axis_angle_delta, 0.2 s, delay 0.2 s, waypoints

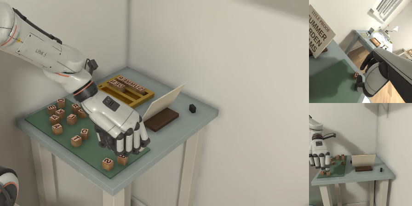R 433 -87 45, 1 -7 -100, 17 -98 7, 11, tips 24 43 155, 25 89 157, 9 62 105, -14 57 94, -30 55 85. Camera -270 -539 769, 74 38 -55, 49 -87 6

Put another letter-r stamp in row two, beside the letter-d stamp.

position: -0.1 0.0 -0.7; rotation: -0.25 -0.92 0.29 0.3; gripper: 1.0; thumb: 0.0 0.0 0.0; index: 0.0 0.0 0.0; middle: 0.0 0.0 0.0; ring: 0.0 0.0 0.0; little: 0.0 0.1 0.0
